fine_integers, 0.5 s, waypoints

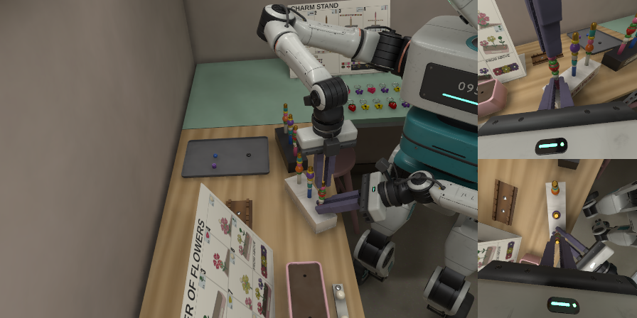R 396 -208 161, 0 0 -100, -78 62 0, 12. L 395 -206 65, 36 -80 -48, -91 -42 1, 11. Base. Camera 1020 138 864, -53 -54 -66, -66 75 -9
39608,-20823,16105,13641,-28245,35,1190,39544,-20644,6534,19433,-12410,11516,1079,0,0,0

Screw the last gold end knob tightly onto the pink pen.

39638,-20734,16100,-2969,-31315,8,0,39482,-20670,6535,19433,-12486,11533,526,27,-2,-1
